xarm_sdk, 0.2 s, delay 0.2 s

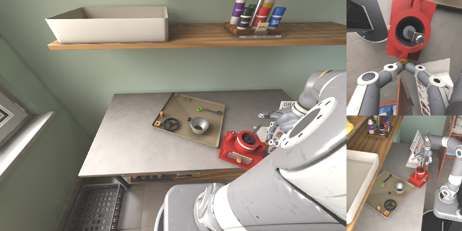R 300 -295 1026, 1 0 -100, 95 -31 1, 4, tips 0 -15 176, 30 125 157, 0 13 179, -30 125 157. Base. Camera 20 154 1504, 68 -3 -73, -4 -100 0
arm.set_servo_cartesian([300.2, -294.7, 1025.9, 179.7, -0.1, 71.9])
arm.set_gripper_position(24)
arm.move_thumb(0.0, -14.6, 175.6)
arm.move_index(30.3, 125.0, 156.7)
arm.move_middle(0.0, 13.0, 178.7)
arm.move_ring(-30.3, 124.6, 156.7)
base.move(0.0, 0.0, 0.0)

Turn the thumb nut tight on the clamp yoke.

arm.set_servo_cartesian([298.2, -295.0, 1023.8, 179.8, 0.2, 25.8])
arm.set_gripper_position(0)
arm.move_thumb(0.0, 0.5, 168.7)
arm.move_index(30.3, 119.0, 161.7)
arm.move_middle(0.0, -12.9, 165.5)
arm.move_ring(-30.3, 118.6, 161.7)
